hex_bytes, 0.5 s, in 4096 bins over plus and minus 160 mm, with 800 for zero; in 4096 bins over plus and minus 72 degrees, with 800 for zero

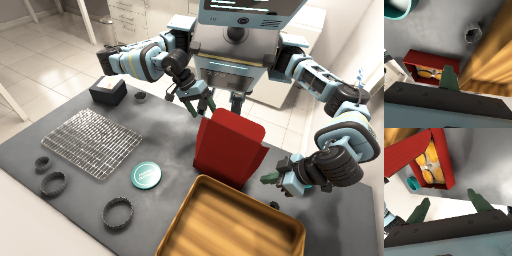R 76 503 521, 53 81 -26, -67 58 46, 92. L 261 544 279, -43 86 25, -52 -1 -85, 0. Base. Camera 628, 4 75 66, 100 -6 0

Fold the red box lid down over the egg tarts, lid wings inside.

BE37464DA8F67168E82AA68271C59C81086080EFFF800800800
